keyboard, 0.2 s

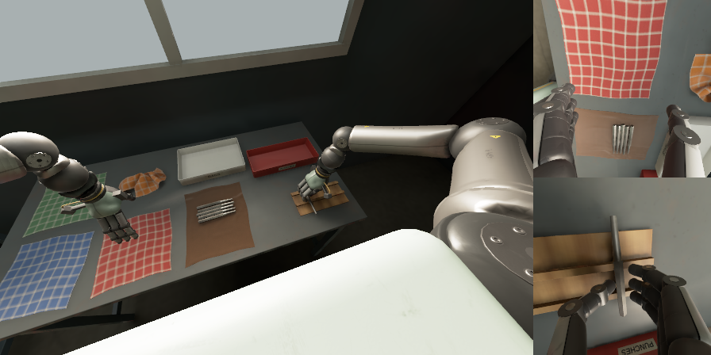R 184 684 403, -19 98 -6, -93 -20 -30, 18, tips 0 -19 145, 23 18 146, 0 17 147, -23 18 147. L -460 558 243, 0 100 0, -31 -1 95, 126, tips 0 76 145, 23 -74 147, 0 -74 147, -23 -74 147. Base. Head -18 54. Camera 1544, 0 81 59, 100 0 0

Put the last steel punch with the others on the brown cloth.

R> f4
